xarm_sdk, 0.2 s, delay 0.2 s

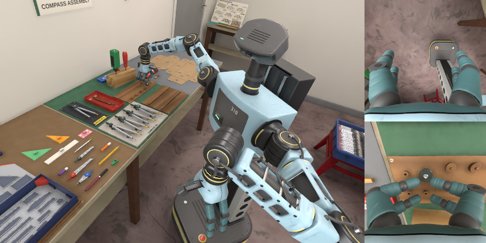R 245 -712 18, 0 0 -100, 76 65 0, 15, tips 19 -16 109, 19 16 109, -19 16 109, -19 -16 109. L 369 289 208, 1 0 -100, 0 -100 0, 112, tips 19 66 131, 19 -66 131, -19 -66 131, -19 66 131. Base. Camera 597 520 731, -37 -69 -62, -91 39 11
right.set_servo_cartesian([244.9, -712.2, 17.7, 179.8, -0.1, 130.3])
right.set_gripper_position(114)
right.move_thumb(18.6, -15.7, 108.8)
right.move_index(18.6, 15.6, 108.7)
right.move_middle(-18.6, 15.9, 108.8)
right.move_ring(-18.6, -15.7, 108.9)
left.set_servo_cartesian([369.1, 288.7, 208.4, -180.0, -0.3, -0.1])
left.set_gripper_position(850)
left.move_thumb(18.6, 66.1, 131.1)
left.move_index(18.6, -66.4, 131.0)
left.move_middle(-18.6, -66.1, 131.0)
left.move_ring(-18.6, 66.1, 131.0)
base.move(0.0, 0.0, 0.0)

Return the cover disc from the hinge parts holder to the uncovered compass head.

right.set_servo_cartesian([246.7, -712.4, 8.9, 179.8, -0.1, 130.3])
right.set_gripper_position(226)
right.move_thumb(18.6, -23.1, 108.7)
right.move_index(18.6, 23.3, 108.6)
right.move_middle(-18.6, 23.6, 108.7)
right.move_ring(-18.6, -23.5, 108.9)
left.set_servo_cartesian([369.1, 288.8, 208.4, -180.0, -0.3, -0.1])
left.move_index(18.6, -66.1, 131.0)
